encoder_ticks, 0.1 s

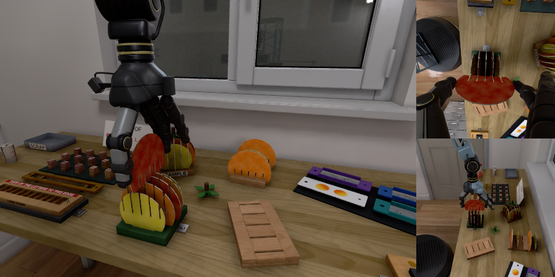R joints 31 33 6 127 -14 21 11, 509 -225 156, -2 -3 -100, 92 -40 -1, 123, tips 0 -75 176, 30 116 164, 0 71 178, -30 112 167. Torso joints 596. Camera 87 -297 344, 93 -10 -34, -11 -99 0
2398,2424,2116,3495,1884,2288,2178,123,0,-75,176,30,116,164,0,71,178,-30,112,167,596

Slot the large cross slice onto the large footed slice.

2397,2425,2115,3495,1883,2286,2179,109,0,-72,177,30,117,164,0,65,179,-30,112,167,596
